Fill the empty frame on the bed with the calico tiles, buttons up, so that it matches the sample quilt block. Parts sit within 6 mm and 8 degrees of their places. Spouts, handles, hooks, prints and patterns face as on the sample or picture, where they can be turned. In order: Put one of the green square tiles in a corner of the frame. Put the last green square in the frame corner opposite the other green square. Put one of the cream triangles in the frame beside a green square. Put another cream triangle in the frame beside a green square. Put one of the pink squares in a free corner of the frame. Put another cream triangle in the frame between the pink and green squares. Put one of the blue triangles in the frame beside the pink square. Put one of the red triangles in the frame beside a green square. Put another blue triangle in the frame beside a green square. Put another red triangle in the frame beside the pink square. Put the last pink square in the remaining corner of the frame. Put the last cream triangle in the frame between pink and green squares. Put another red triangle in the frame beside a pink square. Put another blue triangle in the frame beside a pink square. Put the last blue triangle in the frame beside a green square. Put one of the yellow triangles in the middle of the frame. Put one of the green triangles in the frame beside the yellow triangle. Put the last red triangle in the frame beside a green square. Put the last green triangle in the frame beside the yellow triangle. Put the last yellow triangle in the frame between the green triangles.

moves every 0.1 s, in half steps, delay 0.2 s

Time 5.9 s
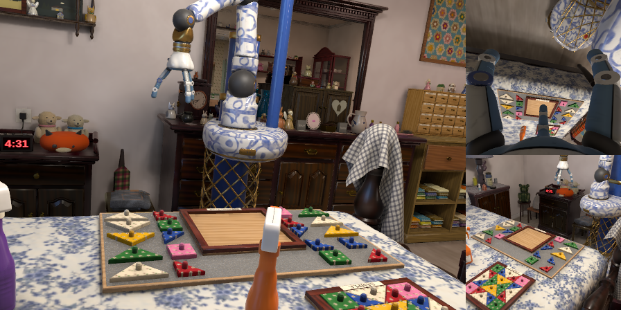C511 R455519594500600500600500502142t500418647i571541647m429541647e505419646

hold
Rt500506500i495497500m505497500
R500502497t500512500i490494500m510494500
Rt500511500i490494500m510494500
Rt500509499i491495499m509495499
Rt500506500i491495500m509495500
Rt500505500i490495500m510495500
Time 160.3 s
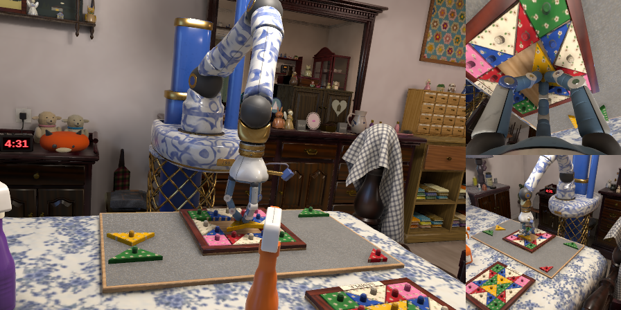C511 R515578478500600500435500424007t500489646i509505646m490506646e517453531

Re509504502
hold
hold
hold
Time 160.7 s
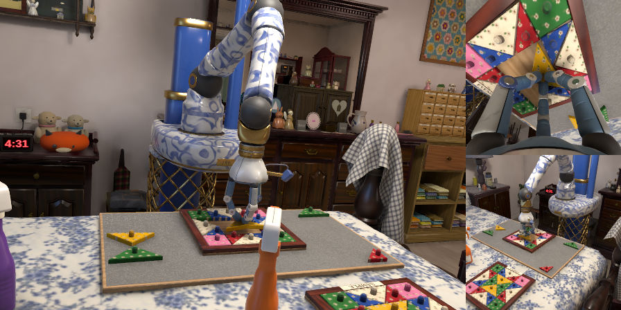C511 R516578478500600500435500424007t500489646i509505646m490506646e518453531

R500500500
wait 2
R500502500
R500506500500504500500
R500508500500506500500
R500510500
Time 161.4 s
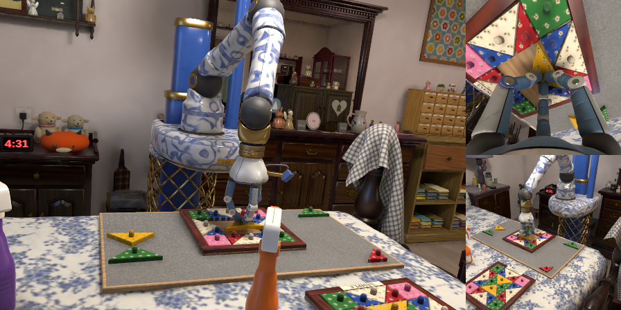C511 R516579478500600499435500424007t500489646i509505646m490506646e518453531

R500510500
R500512500
R500510497500502500500i497497499m505496497
R501508496
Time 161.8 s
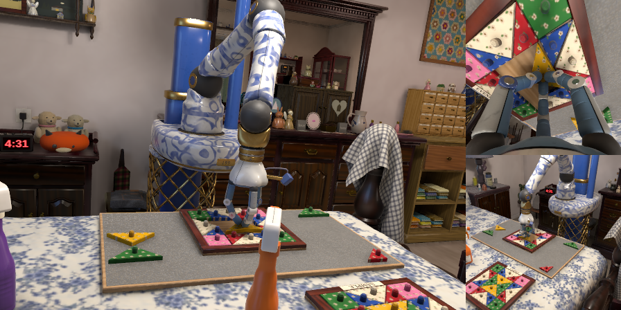C511 R516581478500600500433500425007t500489646i509505646m490506646e519455530

R501504496500502500500
R501502496
hold
hold
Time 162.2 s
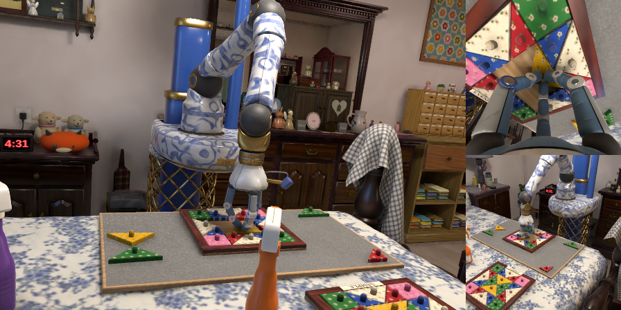C511 R516583477500600500433500426006t500488646i509505646m490506646e519456529

hold
hold
Rt500504499i497498499m504496498
Rt500502499i499499499m502498499
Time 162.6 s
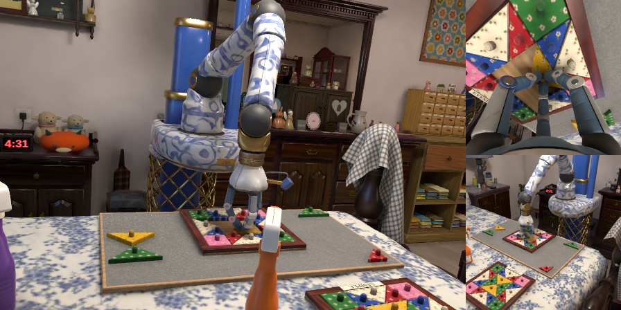C511 R516583477500600500432500426007t500488646i509505646m490506646e519457529

Rt500500499i501500500m499500500
Rt500499500i501501500m499501500
Rt500498500i502501500m498501500
Rt500498500i502501500m498501500
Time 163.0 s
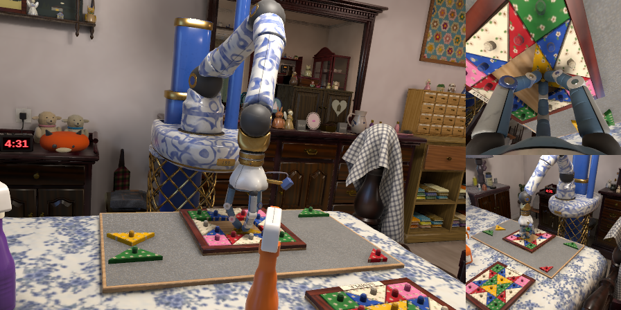C511 R516583477500600500432500426008t500488646i510505646m489506646e519457529

Rt500495500i505503500m496502500
Rt500490500i510506500m491505500
Rt500489500i510507500m491505500
Rm493504500
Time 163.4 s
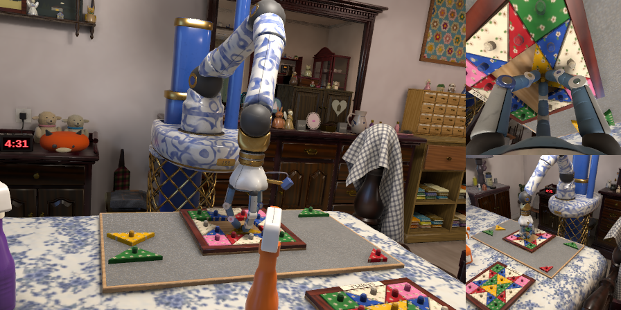C511 R516583477500600500432500426013t500485646i512506646m487507646e519457529

hold
hold
hold
R500490500
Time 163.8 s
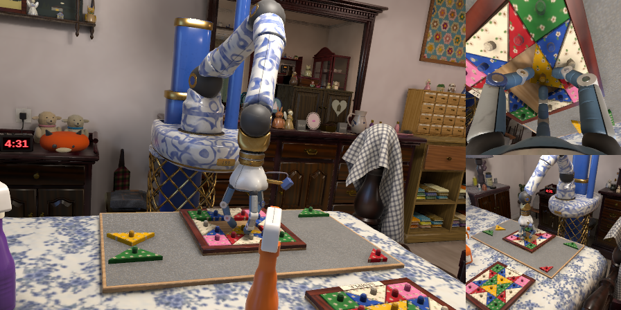C511 R516583477500600500432500426035t500474646i522513646m478512646e519457529

R500478500
R505466504
R509462510
R524470525
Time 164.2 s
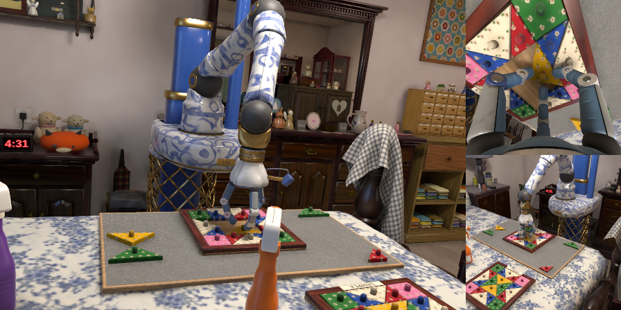C511 R516580477500600499432500426036t500474646i522513646m478513646e519455530

R541484542
R563492562500498500500
R577498580
R585500589500498500500
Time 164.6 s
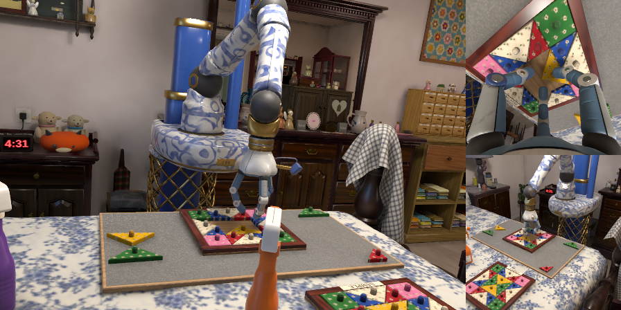C511 R522574484500600499433500426036t500474646i522513646m478513646e521450536

R585500589500496500500
R585500589
R586500590503498500500
R588500591503498500500
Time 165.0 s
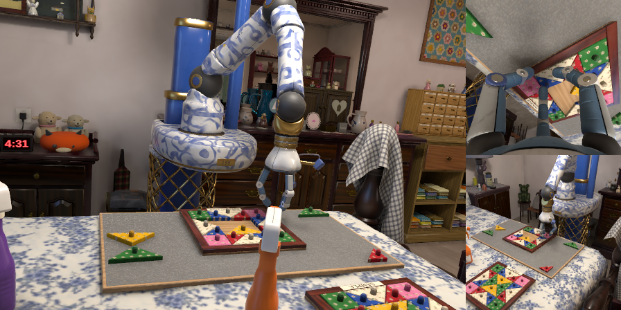C511 R540574502500600499434499425036t500474646i522513646m478513646e528446549

R586500590501496498500
R575502578
R563506565500498500500
R547514547
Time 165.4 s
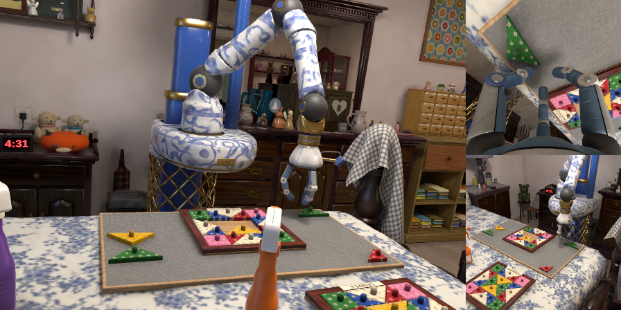C511 R558574521500600499436500423036t500474646i522513646m478513646e535446562

R531520531
R516518516501498498500
R503510505
R500504500
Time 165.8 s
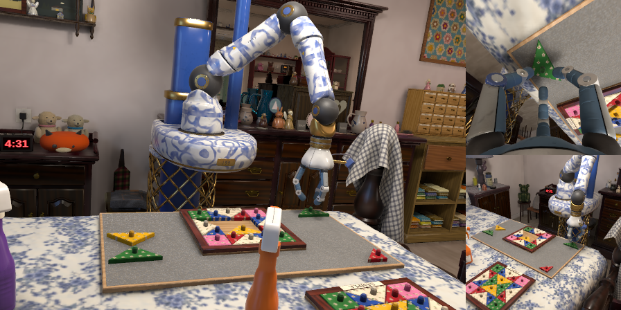C511 R567578530499600499436499423036t500474646i522513646m478513646e540448570

hold
hold
R498500499
hold
hold
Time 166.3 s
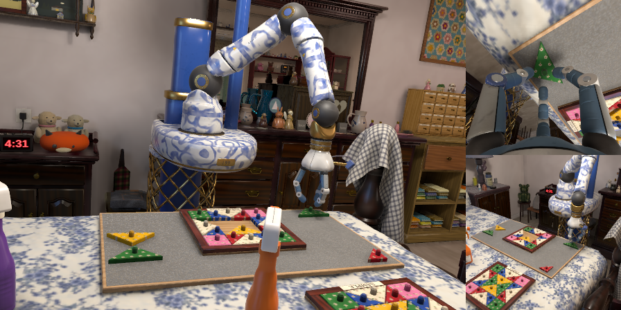C511 R567579530500600500437500422036t500474646i522513646m478513646e541449569

R500500500
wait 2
R498518499t500504500i497498500m503498500
R497534497500502500500t500509500i492495500m508495500
R498530496t500511500i490494500m510495500
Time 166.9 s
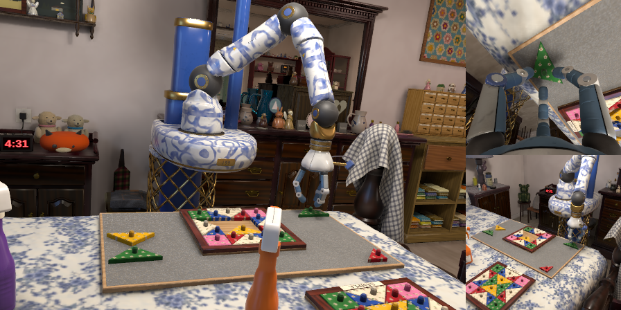C511 R567579530500600500437500422036t500474646i522513646m478513646e541449569

R500512497t500511500i490494500m510494500
R500502500t500503499i496498498m504498498
Rt500501500i499499500m501499500
Rt500501500i499499500m501500500
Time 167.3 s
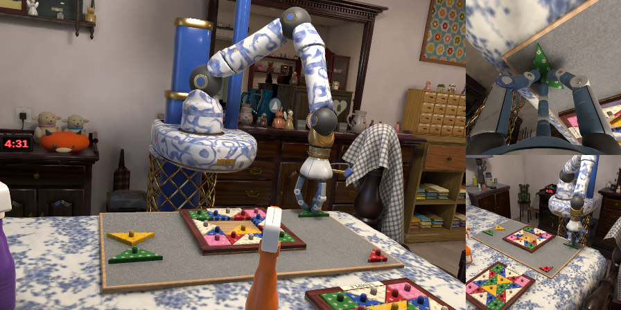C511 R567584529500600500436500423012t500486646i512507647m488507647e543453567

R500498500t500504499i495497499m505497499
R500490500t500507497i491495496m509495496
R500478500t500499500i500501500m499500500
R495468496500496500500t500502499i497499498m503499498
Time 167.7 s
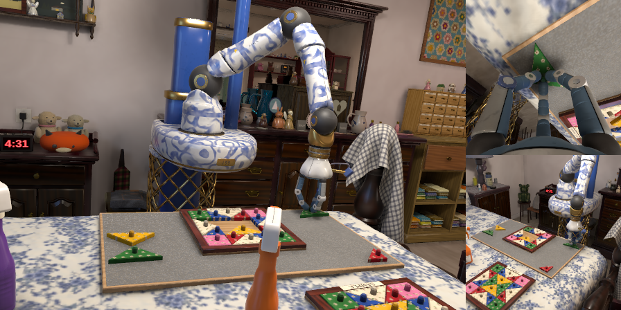C511 R567584529500600500436500423008t500488646i510506646m490506646e543453567

R489462491500490500500t500505498i494496497m507496497
R474460478500476500500m507496496e474472497
R458462463500462500500e466472482
R441476446499444502500i494497497e457476454
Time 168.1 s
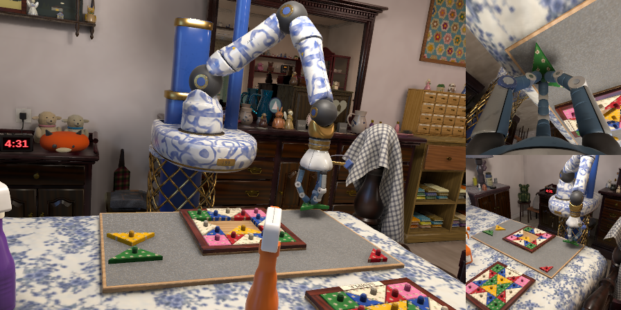C511 R565577528500600500441500420006t500488646i509505645m490506646e540449568

R427492434500432503500e454484433
R422498428500426503500e452490426
R422500428502424501500e449494429
R423500430500424500500e444496433
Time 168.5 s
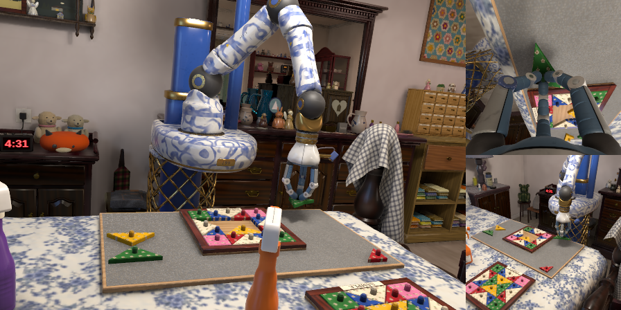C511 R552573516500600500479500402006t500488646i509505646m490506645e531443559

R421500429499424502500
R421498429499426502500
R424500429500426503500
R433506439502436501500
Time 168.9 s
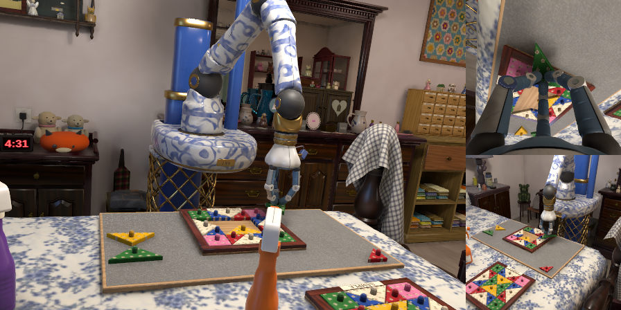C511 R536573501500600500534500406006t500488646i509505646m490506645e520442545

R444512451500448500500
R461520465500462500500
R475524477499474502500
R489520488
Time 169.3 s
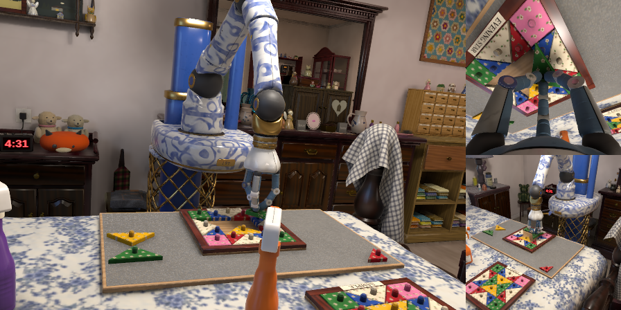C511 R523575489500600500570500429006t500488646i509505646m490506645e508444534

R497510497
R500504500
R500502500500500500500
hold
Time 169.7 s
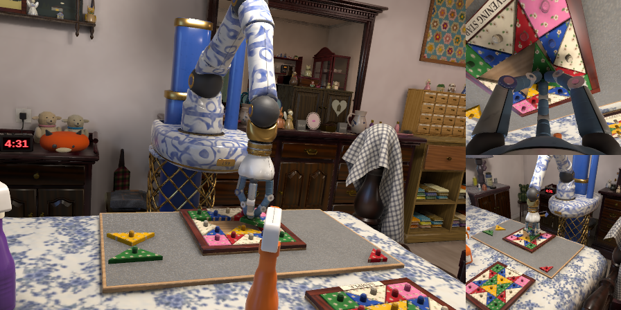C511 R521578487500600500576500435006t500488646i509505646m490506645e507447530

hold
R500500503
hold
hold
hold
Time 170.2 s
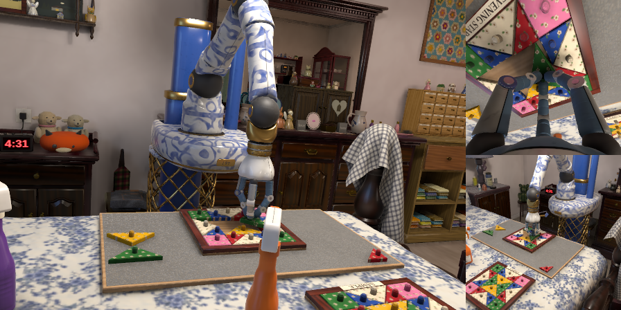C511 R520578487500600500576500435006t500488646i509505646m490506645e507447529

R500502500500504500500
R500506503500514500500
R502508504500516500500
R500510503
R500510500
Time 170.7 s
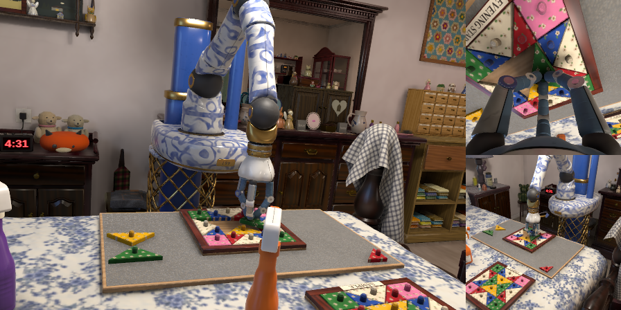C511 R521579488500600500572500430006t500488646i509505646m490506645e507448529

R500510500i494496496m505496497
R500510500
R502508501
R503504503
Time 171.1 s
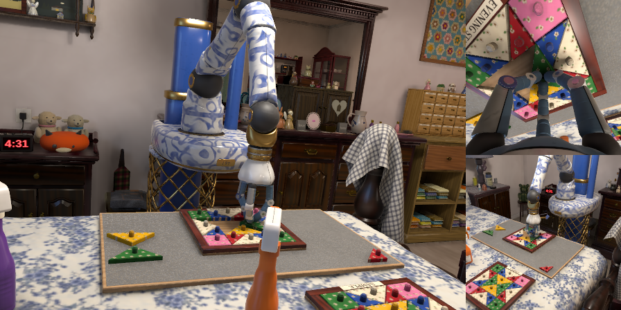C511 R521581488500600500570500429006t500488646i509505645m490505645e508449529

R503502503
R502502501
hold
hold
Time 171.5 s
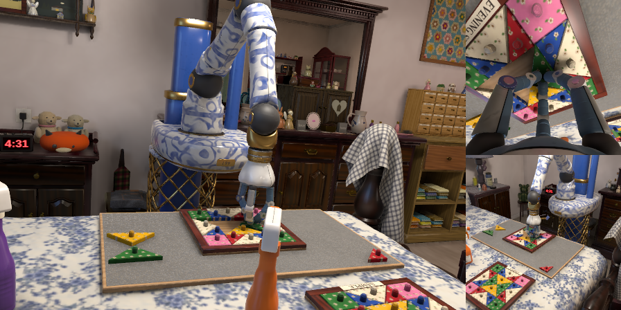C511 R521583488500600500570500429006t500488646i509505645m490505645e509450528

Rt500505497i495497497
hold
hold
hold
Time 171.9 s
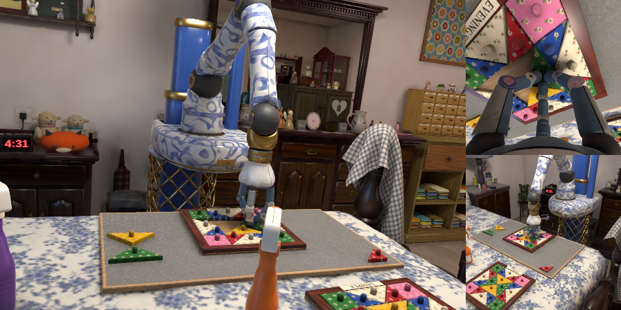C511 R521583488500600500570500429006t500488646i509505645m490505645e509450528

hold
Rt500503499i497498499m503499499
Rt500500501i499500500m501500500
Rt500499500i501500500m499500500
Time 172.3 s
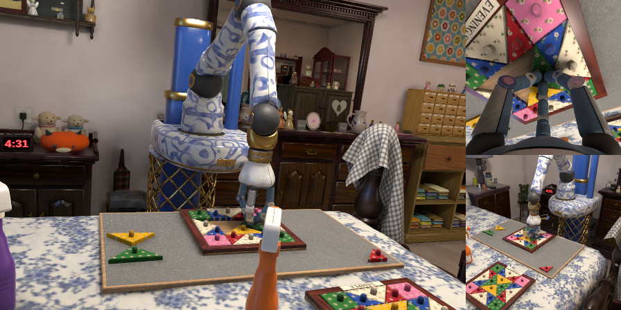C511 R521583488500600500570500429006t500488645i509505645m490505645e509450528

Rt500498500i501501500m498501500
Rt500498499i502501499
Rt500497500i503502500m497501500
Rt500491500i509505500m492505500
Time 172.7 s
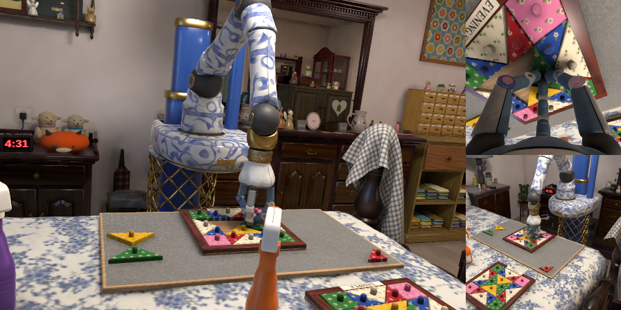C511 R521583488500600500570500429010t500486646i510506646m488506646e509450528

Rt500490501i511506501m490506501
Rt500492501i509505501
Ri505504501
Rt500498500m498502500
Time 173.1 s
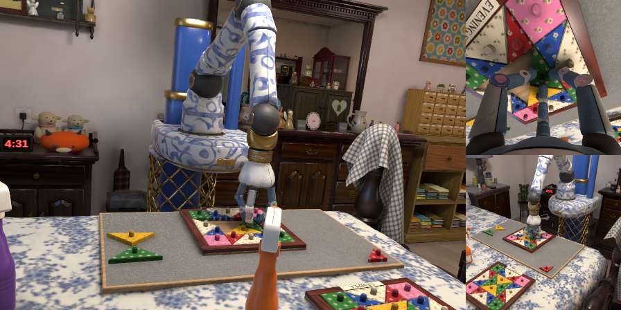C511 R521583488500600500570500429028t500477646i519510646m481511646e509450528

hold
R500492500t500499500
R500480500i501500500
R500462500
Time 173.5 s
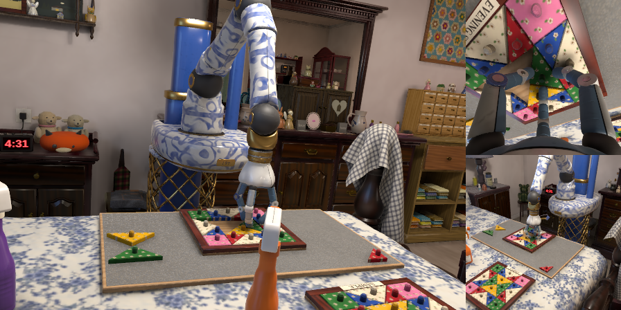C511 R521583488500600500570500429035t500474647i522513646m478513647e509450528

R500446500
R499452502
R500474503
R502492501
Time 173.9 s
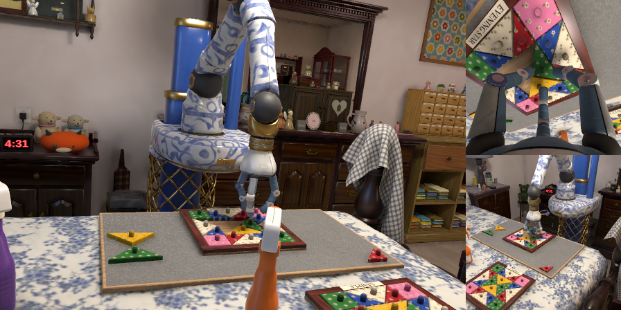C511 R521574488500600500570500429036t500474647i523513647m478513646e507445532

R501500498
hold
B500504500
B501514500
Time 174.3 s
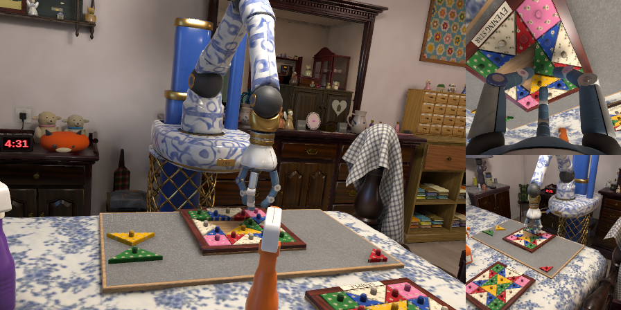C511 R521572488500600500570500429036t500474647i523513647m478513646e506443534

B502526501
B502534501
B502533501
B502524500
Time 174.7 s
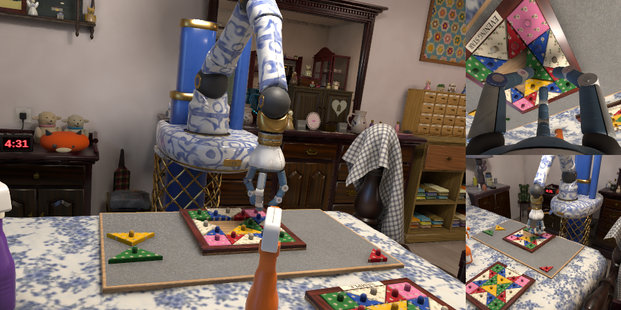C511 R528572490500600500571500429036t500474647i523513647m478513646e512443535

hold
hold
hold
hold
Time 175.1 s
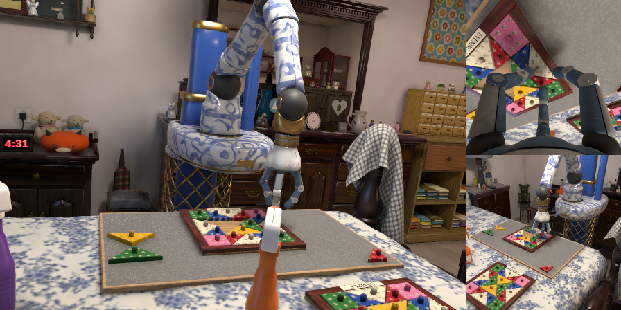C511 R537572493499600500571500429036t500474647i523513647m478513646e522443538

hold
hold
hold
R505500497500502500500
R515500492500506500500
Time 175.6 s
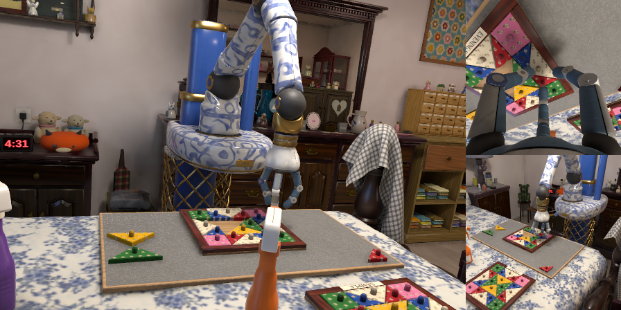C511 R536572493500600500571500429036t500474647i523513647m478513646e521443538

R537504481500514500500
R562506469500522500500
R588508454500532500500
R607510443498540499500
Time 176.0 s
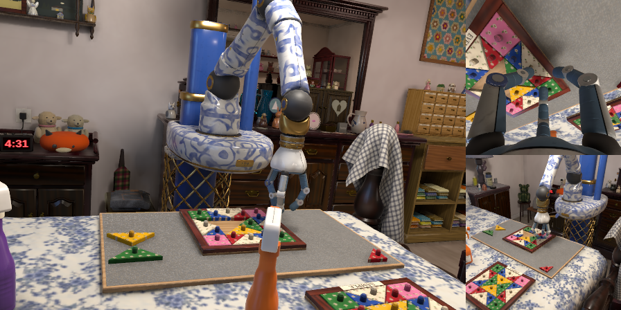C511 R542573490499600500565500424036t500474647i523513647m478513646e524445538

R615510440498544499500
R621510439498544499500
R619510438498544499500
R616512438497544497500
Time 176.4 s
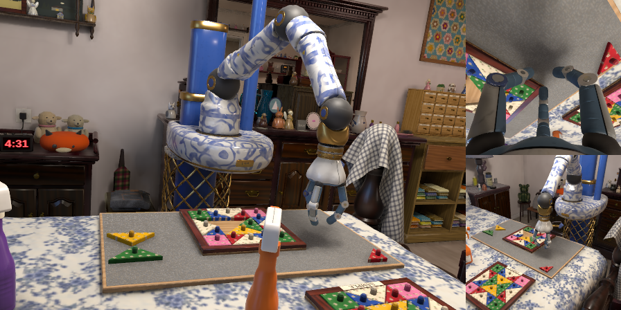C511 R564575478499600501541501409036t500474647i523513647m478513646e537457535

R602510447497538497500
R583508457497530497500
R560506469500522497500
R538506479500514497500
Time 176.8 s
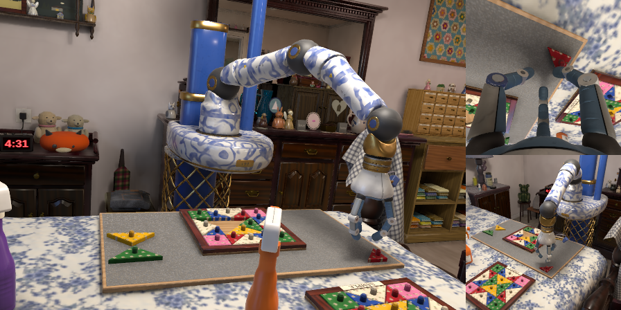C511 R587577467499600500513501401036t500474647i523513647m478513646e547479531

R517504488498506499500
R505504497498502499500
hold
R500502500
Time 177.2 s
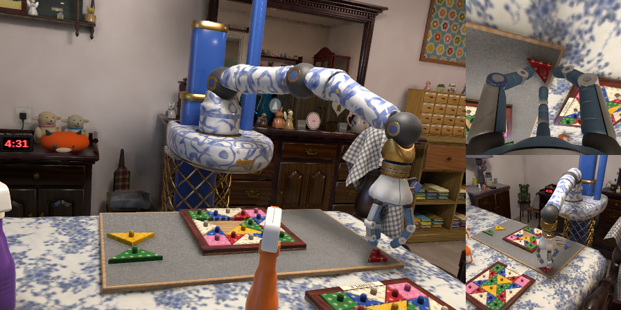C511 R594578463499600500504500400036t500474647i523513647m478513646e549495527

hold
hold
hold
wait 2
R496520499t500506500i495497500m505497500
